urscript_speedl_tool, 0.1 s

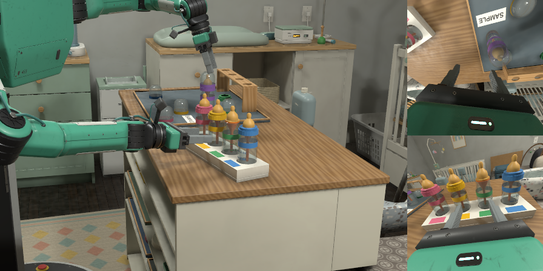R -2 458 1462, 87 14 47, 48 0 -88, 64. L 31 340 1857, 30 95 -4, 15 -1 99, 72. Base. Camera 1385, 0 30 95, 100 -1 0

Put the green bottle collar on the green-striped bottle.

speedl(in_tool([0.001, 0.082, -0.002, 0.00, 0.00, 0.00]), a=5) # right
rq_move(106) # right
speedl(in_tool([-0.014, 0.247, -0.008, -0.30, -0.37, -0.63]), a=5) # left
rq_move(87) # left
set_base([0.000, 0.000, 0.00])
